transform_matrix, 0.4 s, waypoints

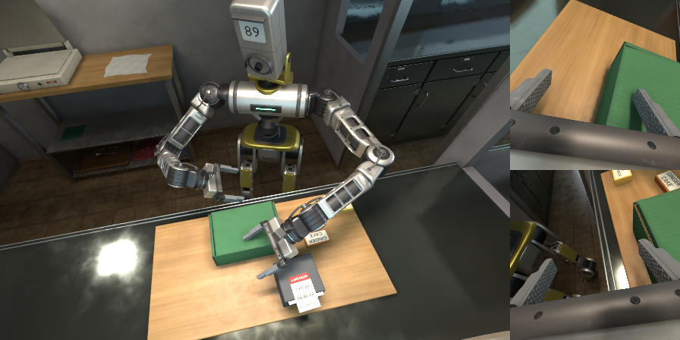R 373 -69 1040, -33 78 -53, 93 35 -7, 110. L 607 31 1024, 40 -73 -56, -87 -49 2, 110. Base. Camera 848 100 1731, -62 -13 -78, -16 99 -4
right matrix: -0.130 0.933 -0.335 0.373 0.519 0.352 0.779 -0.069 0.845 -0.073 -0.530 1.040; gripper: 0.110
left matrix: 0.291 -0.870 0.397 0.607 -0.479 -0.492 -0.727 0.031 0.828 0.021 -0.560 1.024; gripper: 0.110
base: 0.000 0.000 0.000

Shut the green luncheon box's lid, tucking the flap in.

right matrix: -0.129 0.933 -0.337 0.371 0.518 0.353 0.779 -0.070 0.846 -0.074 -0.528 1.040
left matrix: 0.282 -0.871 0.403 0.607 -0.499 -0.492 -0.714 0.032 0.820 0.000 -0.573 1.010
